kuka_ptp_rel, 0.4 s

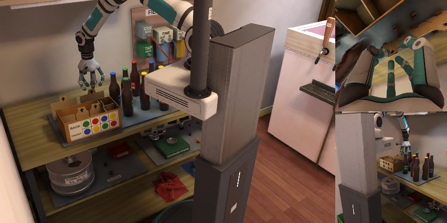R joints -10 57 79 0 43 20, 679 111 167, 1 0 -100, 98 -17 1, 21, tips 0 -18 147, 41 -13 147, 11 15 147, -11 15 147, -41 -13 147. Torso joints 862. Base. Camera -579 899 888, 57 -63 -52, -73 -68 1

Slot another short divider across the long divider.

PTP_REL {A1 0.40, A2 1.64, A3 -2.56, A4 0.07, A5 1.49, A6 3.87}
GRIP(20.3)
